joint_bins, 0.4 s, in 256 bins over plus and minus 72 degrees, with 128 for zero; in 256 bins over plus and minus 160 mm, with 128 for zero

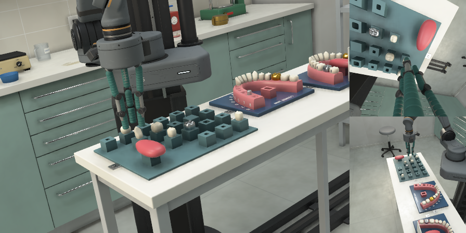R joints 60 -74 18 117 -15 54 -90, 437 -67 48, -1 -1 -100, 100 -1 -1, 28. Torso joints 753. Base. Camera 1458 -62 390, -94 9 -32, 14 98 -14

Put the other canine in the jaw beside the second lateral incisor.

130 126 135 132 132 114 132 56 128 128 128 128
